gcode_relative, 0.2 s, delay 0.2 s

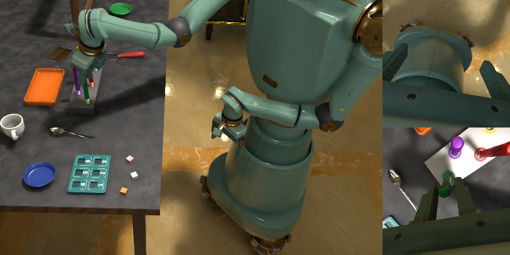R 625 -329 924, 12 -25 -96, -89 -46 0, 26. L 284 -22 665, 0 0 -100, 0 -100 0, 110. Camera 1046 564 1712, -49 -50 -72, -76 65 7

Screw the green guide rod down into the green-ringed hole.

T1 G91 G1 X0.2 Y-0.2 Z0.7 A3.0 B1.6 C0.2 S25.8
T2 G91 G1 X0.0 Y0.1 Z0.0
